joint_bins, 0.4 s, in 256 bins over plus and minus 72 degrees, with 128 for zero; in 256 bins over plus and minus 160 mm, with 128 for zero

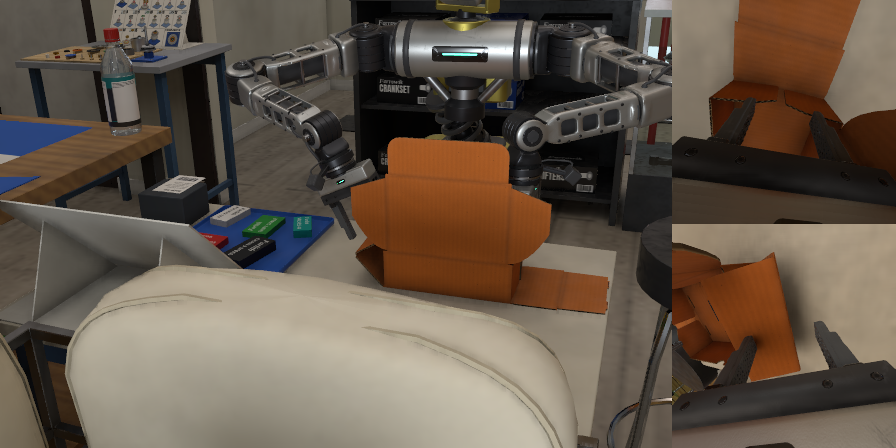R joints 78 49 -92 107 93 -60 55, 422 -115 83, 1 42 -91, -2 -91 -42, 72. L joints 82 43 -93 102 -98 82 -32, 441 172 85, 1 0 -100, 100 -3 1, 67. Torso joints 330. Base. Camera 1684 283 640, -87 -32 -38, -33 94 -4

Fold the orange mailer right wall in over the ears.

133 113 123 125 122 126 143 102 128 128 128 128 128 128 128 158 127 128 128 128
